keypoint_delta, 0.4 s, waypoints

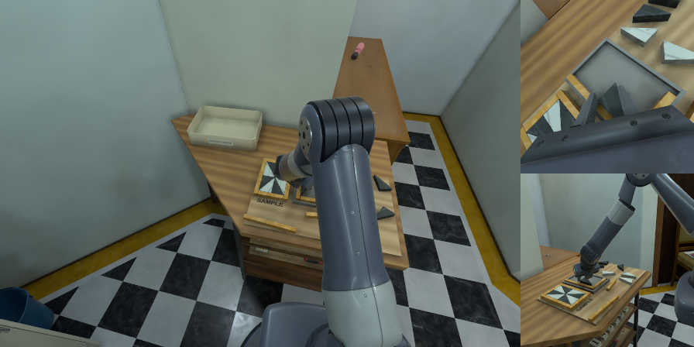R 180 690 570, 46 77 45, 70 -1 -71, 39. Base. Camera 750, 0 76 65, 100 0 0

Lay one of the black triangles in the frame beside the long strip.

R498506500493500508508500493 B500500500
